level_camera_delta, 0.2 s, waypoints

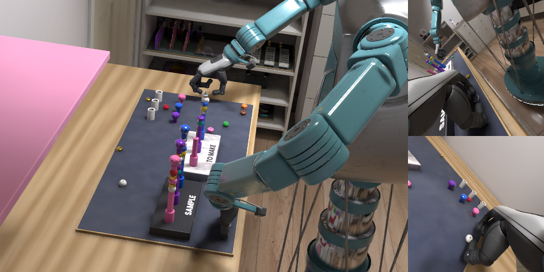R 103 908 1874, -4 100 0, -100 -4 -5, 16, tips 17 25 106, 17 69 107, 6 43 74. L 148 935 1247, 0 100 4, -16 4 -99, 14, tips 18 -27 106, 17 -68 108, 7 -44 74. Base. Camera 939, 5 49 87, 99 -10 0

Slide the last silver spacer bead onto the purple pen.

R500500500t500500500i500500500m500500500 L500501500500500500496t500496501i501505500m500500500 B500500500
